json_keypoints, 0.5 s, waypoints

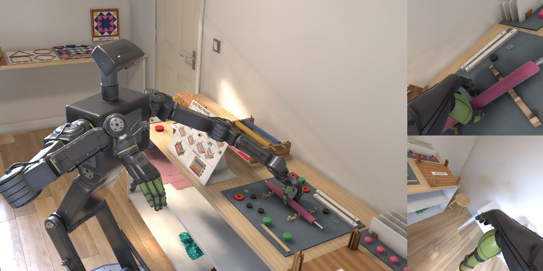R 401 -270 1171, 0 0 -100, 100 -8 0, 96, tips 15 -12 123, 21 106 124, 4 106 125, -13 107 122, -28 104 102. L 636 451 833, -1 0 -100, -51 -86 0, 37, tips 15 -21 124, 24 -73 126, 6 -73 125, -10 -40 66, -21 -39 60. Base. Camera 1009 -1052 1857, -44 78 -44, 86 51 6
{"right": {"points": [401.3, -269.3, 1291.0, 343.7, -265.0, 1170.9, 459.3, -274.4, 1171.1], "thumb": [15.0, -12.1, 123.1], "index": [21.1, 105.7, 124.2], "middle": [4.0, 106.3, 125.3], "ring": [-12.5, 106.7, 121.6], "little": [-28.1, 104.4, 102.2]}, "left": {"points": [636.3, 450.9, 952.8, 621.0, 426.4, 832.9, 650.4, 475.6, 832.8], "thumb": [15.1, -20.6, 124.3], "index": [24.0, -72.7, 125.7], "middle": [6.2, -73.3, 125.1], "ring": [-9.7, -39.9, 66.3], "little": [-21.2, -38.8, 59.6]}, "base": [0.0, 0.0, 0.000]}

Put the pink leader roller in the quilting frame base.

{"right": {"points": [401.9, -268.8, 1290.8, 344.3, -264.6, 1170.7, 459.9, -274.0, 1170.9]}, "left": {"points": [636.7, 451.0, 952.5, 624.5, 430.3, 832.6, 648.2, 470.0, 832.3], "thumb": [15.1, -22.5, 124.4], "index": [24.1, -61.5, 125.8], "middle": [6.2, -64.8, 125.1], "ring": [-9.8, -39.9, 66.5], "little": [-20.7, -38.8, 59.8]}, "base": [-0.2, 0.2, 0.000]}
